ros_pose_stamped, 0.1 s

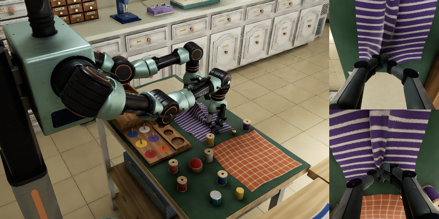R 631 -88 19, 0 0 -100, 100 1 0, 0, tips 0 -13 148, 12 4 148, -12 4 148. L 639 97 64, 0 0 -100, -100 2 0, 0, tips 0 3 144, 12 2 146, -12 -8 146. Base. Camera -103 -879 827, 43 71 -56, 85 -53 -2
right_pose: {position: {x: 0.6305, y: -0.0876, z: 0.0190}, orientation: {x: -0.702, y: -0.712, z: 0.000, w: 0.001}}
right_gripper: {position: 0.0000}
right_thumb: {thumb_x: 0.0000, thumb_y: -0.0133, thumb_z: 0.1479}
right_index: {index_x: 0.0115, index_y: 0.0036, index_z: 0.1477}
right_middle: {middle_x: -0.0115, middle_y: 0.0036, middle_z: 0.1476}
left_pose: {position: {x: 0.6388, y: 0.0970, z: 0.0640}, orientation: {x: -0.699, y: 0.715, z: -0.001, w: 0.000}}
left_gripper: {position: 0.0000}
left_thumb: {thumb_x: 0.0000, thumb_y: 0.0030, thumb_z: 0.1444}
left_index: {index_x: 0.0115, index_y: 0.0017, index_z: 0.1458}
left_middle: {middle_x: -0.0115, middle_y: -0.0075, middle_z: 0.1464}
base: {forward: 0.0000, left: 0.0000, turn_left: 0.000}

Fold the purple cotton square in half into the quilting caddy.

right_pose: {position: {x: 0.6327, y: -0.0881, z: 0.0131}, orientation: {x: -0.702, y: -0.712, z: -0.003, w: -0.002}}
right_thumb: {thumb_x: 0.0000, thumb_y: 0.0147, thumb_z: 0.1319}
right_index: {index_x: 0.0115, index_y: -0.0165, index_z: 0.1367}
right_middle: {middle_x: -0.0115, middle_y: -0.0164, middle_z: 0.1366}
left_pose: {position: {x: 0.6400, y: 0.0969, z: 0.0632}, orientation: {x: -0.699, y: 0.715, z: 0.000, w: 0.000}}
left_thumb: {thumb_x: 0.0000, thumb_y: -0.0184, thumb_z: 0.1309}
left_index: {index_x: 0.0115, index_y: 0.0181, index_z: 0.1365}
left_middle: {middle_x: -0.0115, middle_y: 0.0105, middle_z: 0.1374}
